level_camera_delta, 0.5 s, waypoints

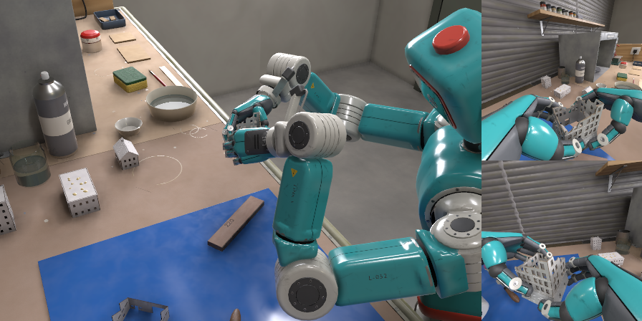R 12 432 662, 4 52 -85, -100 0 -5, 35, tips 10 7 82, 14 52 83, 3 53 82, -9 51 80, -19 48 72. L 13 418 639, -3 65 76, 100 0 4, 33, tips 10 -8 82, 14 -51 83, 3 -51 83, -8 -52 80, -18 -47 72. Camera 1515, 0 58 82, 100 0 0

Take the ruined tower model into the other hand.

R500500500500500500485t500516497i500492499m500494499r500498500l500500500 L500500500500500500530t500517499i500483500m500481500r500482500l499480497
